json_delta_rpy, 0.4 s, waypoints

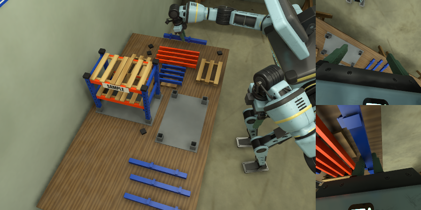R 554 -520 74, -31 11 -94, -34 -94 0, 21. L 382 298 367, -1 0 -100, 1 100 0, 110. Base. Camera 743 818 1198, 1 -58 -82, -100 4 -4

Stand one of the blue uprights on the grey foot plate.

{"right": {"position": {"x": 25.0, "y": 113.8, "z": 87.6}, "rotation": {"roll": -9.7, "pitch": -23.9, "yaw": 2.0}, "grip": 0.00}, "left": {"position": {"x": -0.4, "y": 0.1, "z": 0.2}}, "base": {"forward": -0.1, "left": -0.2, "turn_left": 0.0}}
